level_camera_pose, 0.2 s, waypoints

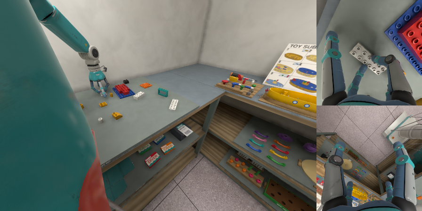R 521 -24 -135, 0 100 0, -61 0 79, 126, tips 0 -73 123, 72 0 123, 0 72 123, -72 0 123. L -351 297 594, 0 100 2, 82 -1 57, 19, tips 0 16 122, 86 0 117, 0 -16 122, -85 0 118. Base. Head 52 34. Camera 326, 0 57 82, 100 0 0
R630494216500600500439500579126t500500500i500500500m500500500r500500500 L412574399500600502582499557019t500500500i500500500m500500500r500500500 B500500500 E500500

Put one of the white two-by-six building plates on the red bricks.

L413569399500600502582499557004t500495498i497500502m500508496
